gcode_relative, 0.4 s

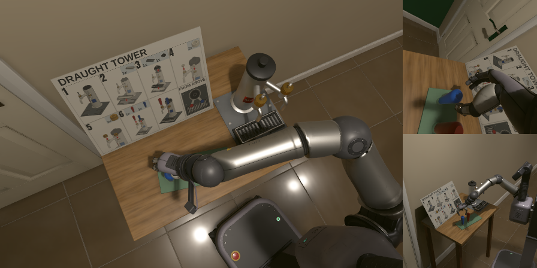R 496 213 941, 0 0 -100, 87 49 0, 43, tips 12 11 104, 20 67 105, 5 67 105, -9 34 55. Base. Camera 371 255 1668, 21 -24 -95, -60 -80 7

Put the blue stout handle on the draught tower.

G91 G1 X-0.1 Y0.0 Z-22.1 A-0.1 B-0.3 C0.0 S42.5
M100 (thumb) 0.0 2.1 0.0
M100 (index) -0.5 -1.9 0.0
M100 (middle) 0.0 -2.1 0.0
